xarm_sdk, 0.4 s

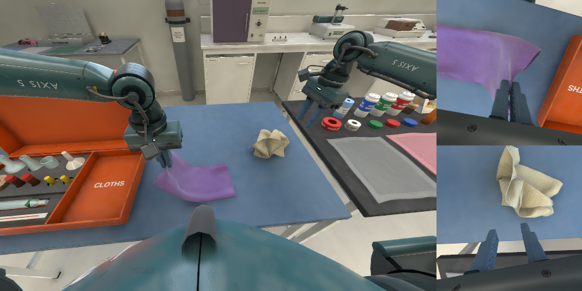R 490 -330 157, -4 16 -99, 99 16 -1, 35. L 368 111 135, 0 -1 -100, -1 100 -1, 5. Base. Head -5 46. Camera 110 -7 455, 69 -6 -72, -9 -100 0
right.set_servo_cartesian([490.0, -330.4, 157.0, -179.4, -9.5, 99.0])
right.set_gripper_position(274)
left.set_servo_cartesian([367.8, 110.9, 134.7, -179.7, -0.1, -179.5])
left.set_gripper_position(38)
base.move(0.0, 0.0, 0.0)
head.move(-5.0, 45.9)

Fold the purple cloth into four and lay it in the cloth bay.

right.set_servo_cartesian([489.9, -330.5, 157.2, -179.4, -9.5, 99.0])
left.set_servo_cartesian([364.3, 102.5, 185.6, -180.6, 0.1, -179.8])
left.set_gripper_position(0)
base.move(-0.1, 0.1, 0.0)
